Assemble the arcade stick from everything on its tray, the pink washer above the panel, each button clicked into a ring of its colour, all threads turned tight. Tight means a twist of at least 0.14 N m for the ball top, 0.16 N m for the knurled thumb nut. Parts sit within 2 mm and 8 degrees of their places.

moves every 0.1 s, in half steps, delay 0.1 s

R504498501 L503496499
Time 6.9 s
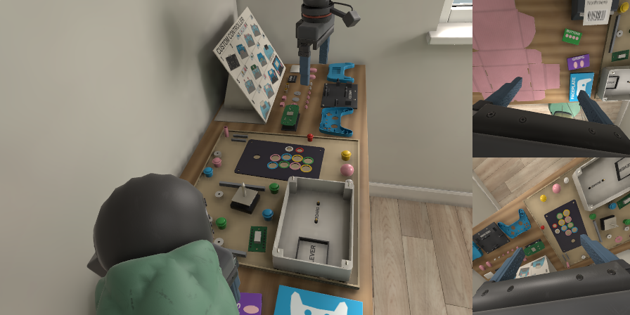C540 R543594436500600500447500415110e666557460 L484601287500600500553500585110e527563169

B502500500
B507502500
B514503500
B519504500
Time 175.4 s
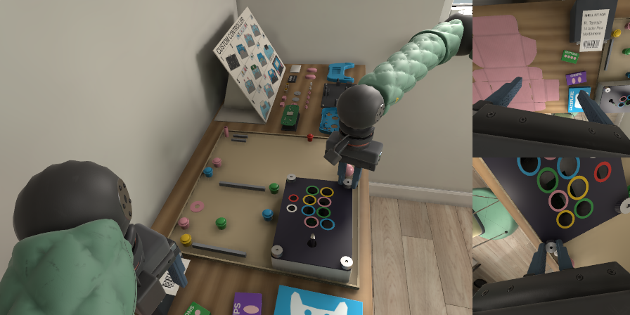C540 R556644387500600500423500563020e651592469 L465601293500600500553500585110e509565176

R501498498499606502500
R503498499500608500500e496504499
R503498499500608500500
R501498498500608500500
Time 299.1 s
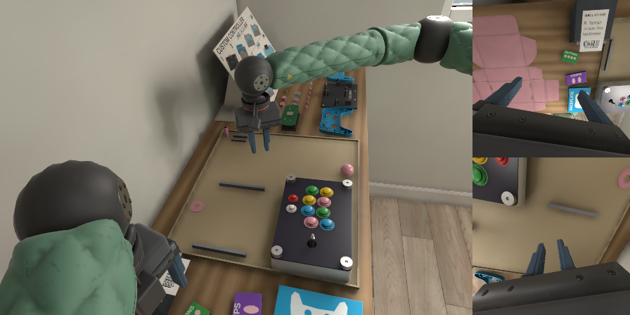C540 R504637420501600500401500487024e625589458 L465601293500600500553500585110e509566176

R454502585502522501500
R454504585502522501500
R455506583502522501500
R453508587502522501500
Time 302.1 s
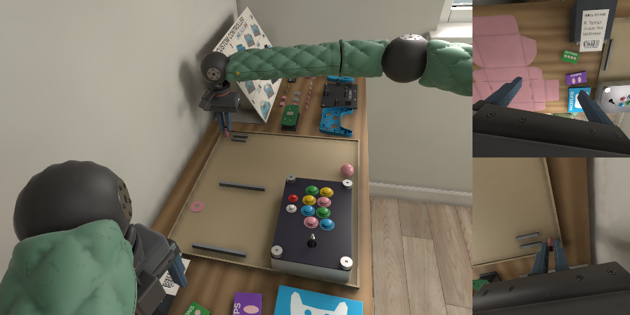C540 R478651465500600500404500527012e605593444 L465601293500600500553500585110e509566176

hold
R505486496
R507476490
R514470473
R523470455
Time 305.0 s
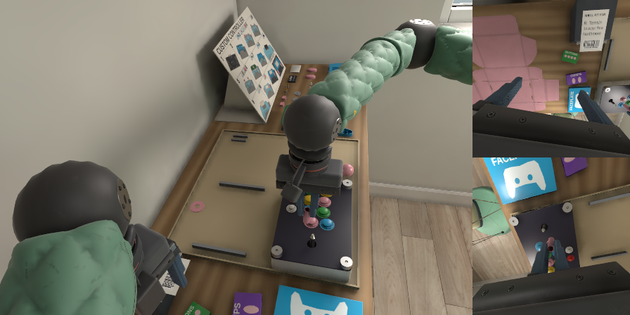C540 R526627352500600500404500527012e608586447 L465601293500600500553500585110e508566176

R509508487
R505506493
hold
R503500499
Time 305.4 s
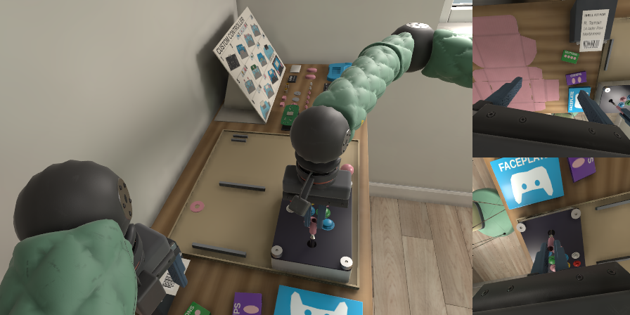C540 R528629348500600500404500527012e606587445 L465601293500600500553500585110e508566176

hold
hold
hold
R502506501
R502514501
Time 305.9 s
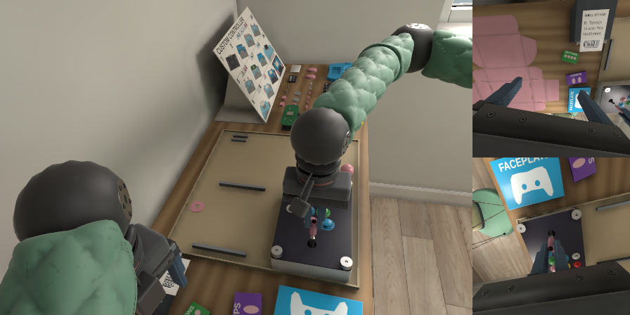C540 R528629348500600500404500527012e606587445 L465601293500600500553500585110e508566176

R503512502
R504508501
R503506499
R503506499
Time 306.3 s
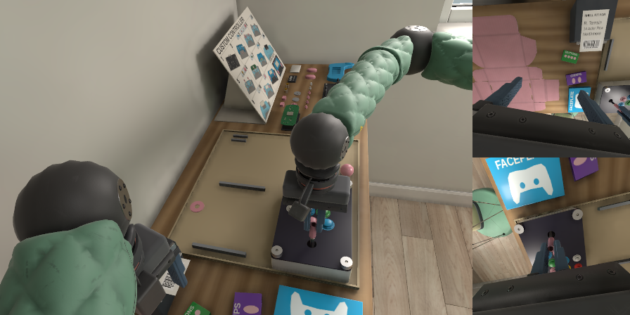C540 R528632348500600500404500527012e607589446 L465601293500600500553500585110e508566176

R503504499
R503504499
R502502501
R502500501
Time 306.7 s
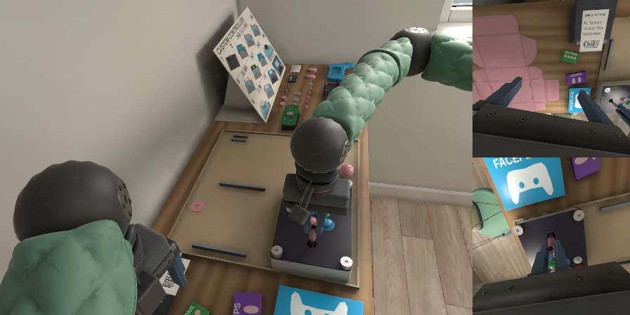C540 R528634348500600500404500527012e606590446 L465601293500600500553500585110e508566176

hold
hold
R504506501
R504516501
R502520501
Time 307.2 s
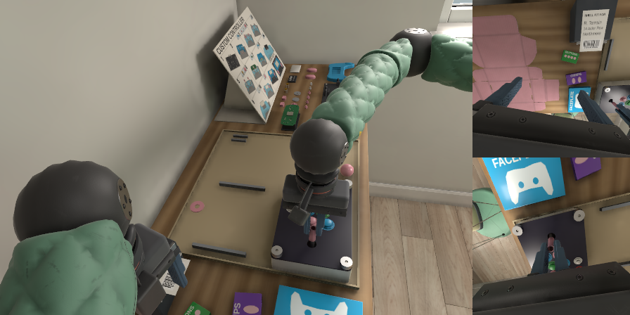C540 R528635348500600500404500527012e607591446 L465601293500600500553500585110e508566176

R502520501
R503520499
R503520499
R503514499
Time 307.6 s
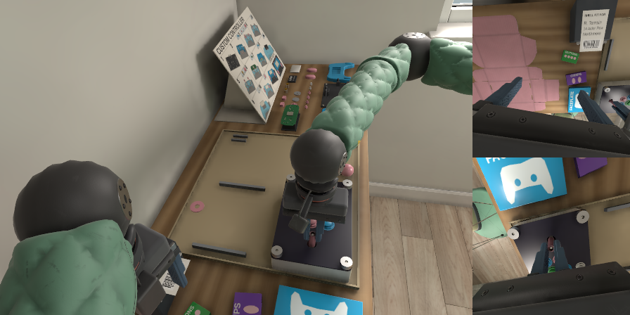C540 R528640348500600500404500527012e607593446 L465601293500600500553500585110e508566176

R502506501
R502502501
hold
hold
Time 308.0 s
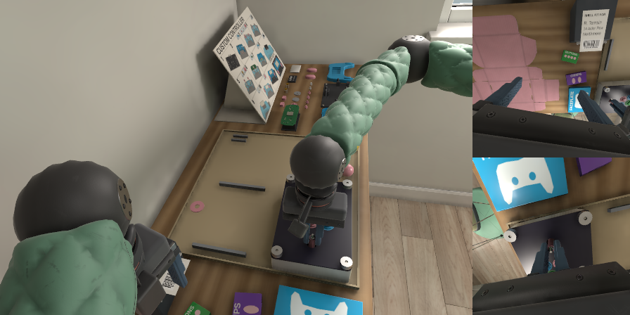C540 R528643348500600500404500527012e607595446 L465601293500600500553500585110e508566176

R503498499500502500510
R503498499500500500508
hold
hold
hold
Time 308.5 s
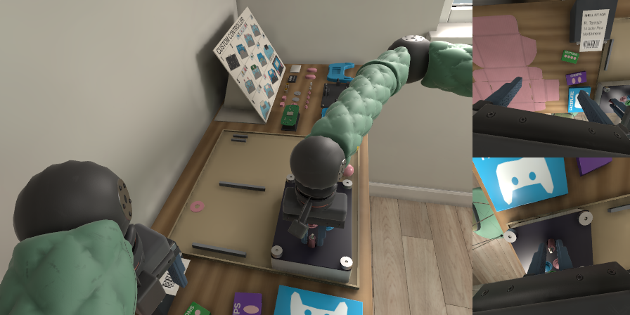C540 R528643348500600500404500527020e607595446 L465601293500600500553500585110e508566176

R504486501
R503474502
R502456501
R495446504500498500530
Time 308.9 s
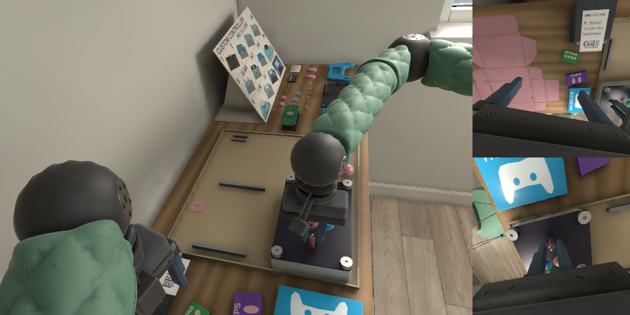C540 R528640348500600500404500527020e607594446 L465601293500600500553500585110e508566176

R469454520500486500500
R440472539500472500500
R423494549500466500500
R422508551500464500500
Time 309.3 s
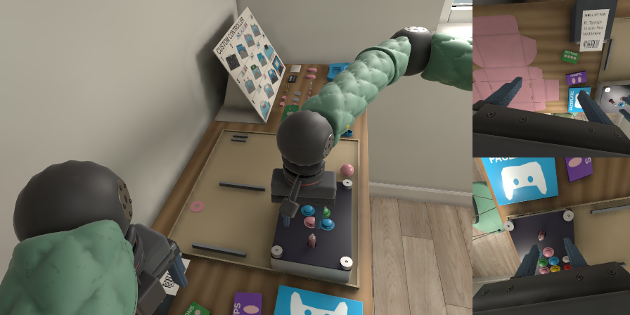C540 R520632352500600500401500516050e605589445 L465601293500600500553500585110e508566176

R421512552499464502500
R423512549501464503500
R423512549502464501500
R423512549502464501500
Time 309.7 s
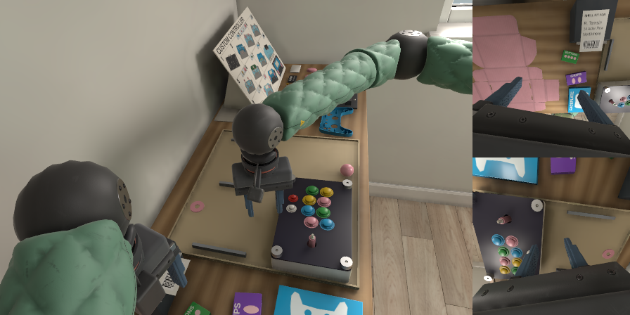C540 R502635363500600500401500489050e602590441 L465601293500600500553500585110e508566176

R422512551501464503500
R422514551499464502500
R421514552499464502500
R420514550502464501500
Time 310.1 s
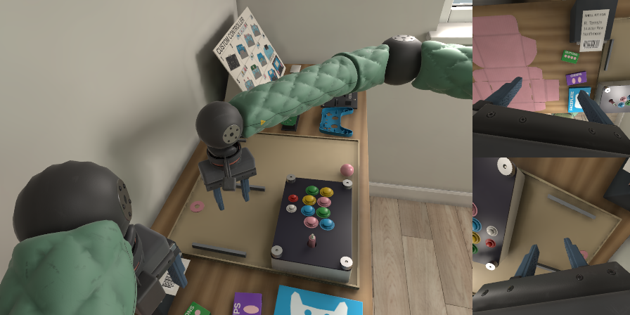C540 R485638374501600499407500462050e596590436 L465601293500600500553500585110e508566176

R420514550502464501500
R427516547501466503500
R441520540501472503500
R459518528501480503500
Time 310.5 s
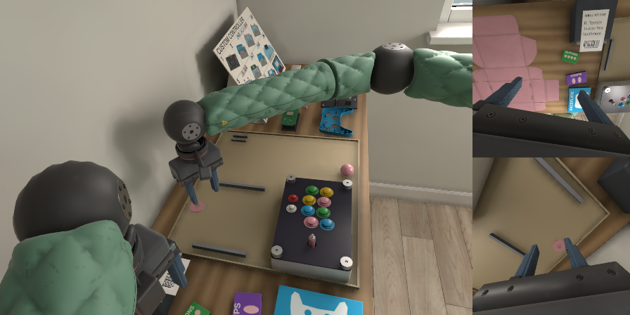C540 R467642385501600499421500439050e587591427 L465601293500600500553500585110e508566176

R477516516501488503500
R490512508502494501500
R498506503
R500502500
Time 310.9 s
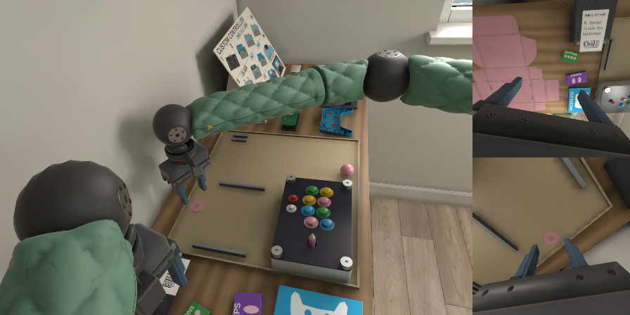C540 R460646390500600500428500431050e584592422 L465601293500600500553500585110e508566176

hold
hold
hold
R503510502500486500500
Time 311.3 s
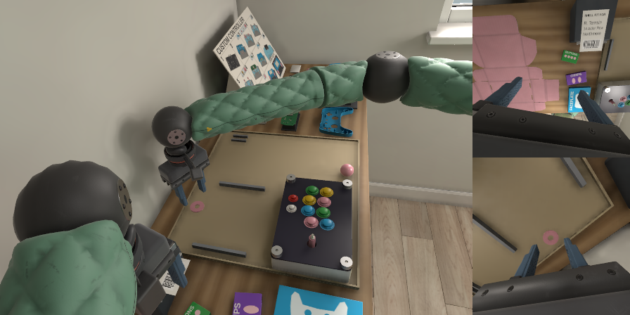C540 R460647389500600500428500431050e583592422 L465601293500600500553500585110e509566176

R503524502500474500500
R503530502500476500500
R503530499499484502500
R503526499499492502500
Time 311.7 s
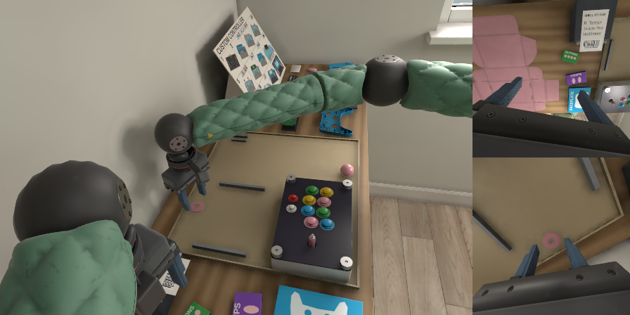C540 R460653390500600500439500420050e583594422 L465601293500600500553500585110e508566176

R504522501
R504512501
R503506499
R502502501
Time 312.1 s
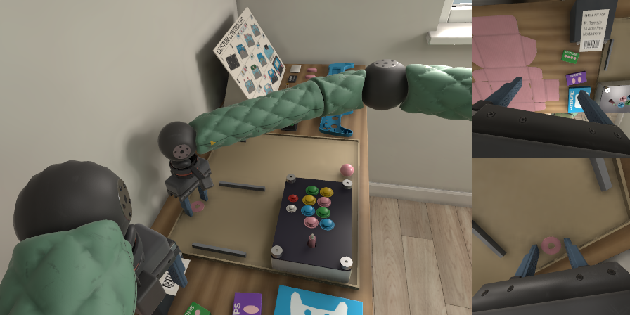C540 R460657390500600500441500419050e584597422 L465601293500600500553500585110e508566176

hold
hold
R502500501500500500460
R503500499500500500460
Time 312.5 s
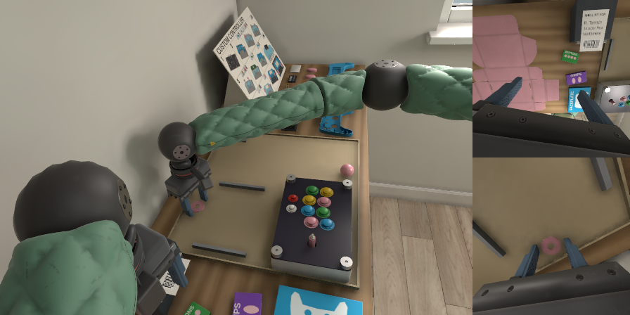C540 R460657390500600500441500419050e584597421 L465601293500600500553500585110e508566176

R503500499500500500460
R502500501500500500462
hold
R504500501
hold
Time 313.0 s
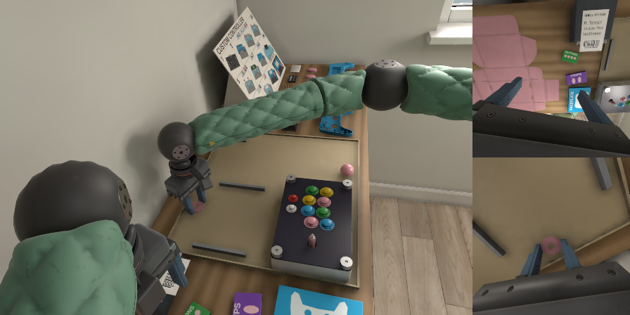C540 R460657390500600500441500419037e583597421 L465601293500600500553500585110e508566176

hold
hold
hold
R503490499
R507478497
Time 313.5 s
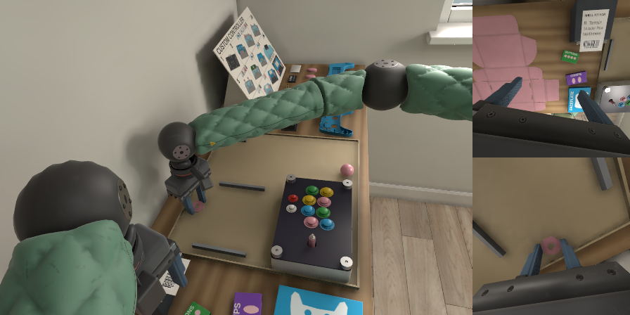C540 R460657390500600500441500419037e584597421 L465601293500600500553500585110e508566176

R521466487500502500500
R539460478500506500500
R561458467500508500500
R574462459500510500500
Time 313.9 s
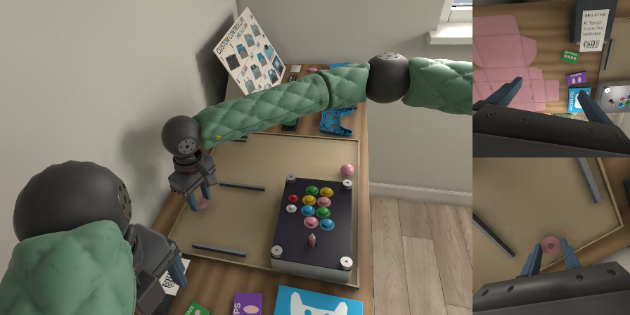C540 R466651386500600500439500421037e586595425 L465601293500600500553500585110e508566176

R580464453500512500500
R584462448498512499500
R586464448498512499500
R589464447498514499500
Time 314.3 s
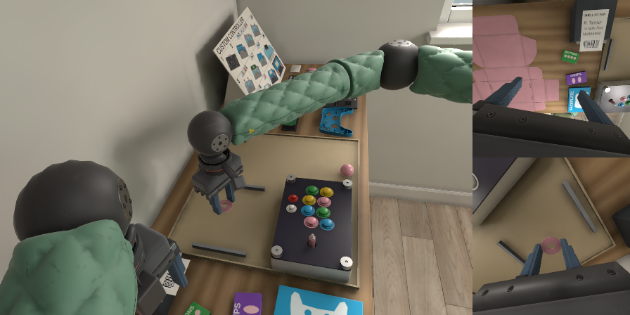C540 R483643375499600501432500426037e594592434 L465601293500600500553500585110e509566176

R589466447498514499500
R590470445498512499500
R589476447498512499500
R588478446499514497500
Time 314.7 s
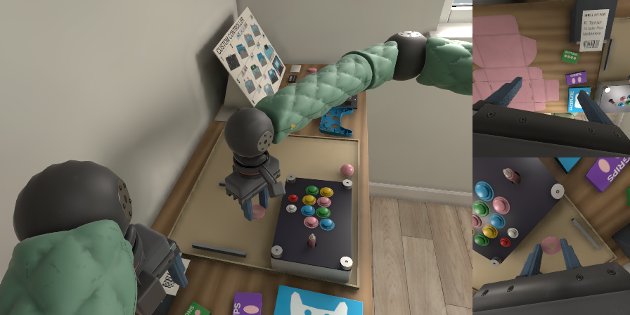C540 R502637364499600500425499433037e601590441 L465601293500600500553500585110e508566176

R586480448499512497500
R584484448498512499500
R571490456498510499500
R560494466500508500500
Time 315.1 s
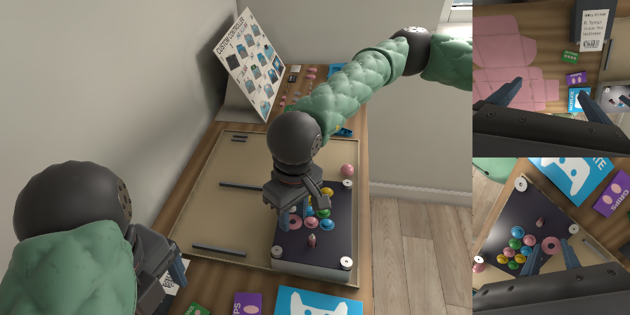C540 R520633352499600500419499441037e605589445 L465601293500600500553500585110e508566176

R542504478500506500500
R523510487
R512510493498502499500
R505506496
